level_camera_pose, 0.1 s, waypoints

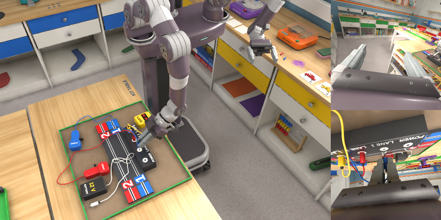R -123 940 699, -69 65 -34, 45 1 -89, 12. L 436 764 1030, -3 7 -100, -100 2 3, 94. Base. Camera 1034, -1 73 69, 100 2 0
R469735425431565466545501411012 L609691508497507400400502503094 B500500500

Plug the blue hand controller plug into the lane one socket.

R469737425432565466545501411000
